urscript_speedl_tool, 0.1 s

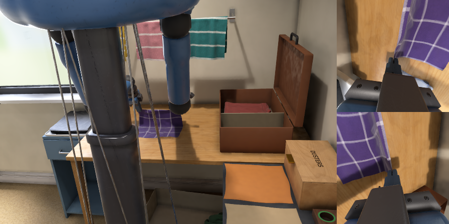R 5 644 1592, 0 91 42, 16 -41 90, 2. L -227 643 1632, 14 91 40, -15 42 -90, 2. Base. Camera 1516, -3 38 92, 100 8 0

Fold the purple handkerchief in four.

speedl(in_tool([0.003, -0.060, -0.041, 0.00, 0.00, 0.00]), a=5) # right
rq_move(253) # right
speedl(in_tool([0.004, 0.061, -0.040, 0.05, 0.00, 0.01]), a=5) # left
rq_move(254) # left
set_base([0.000, 0.000, 0.00])
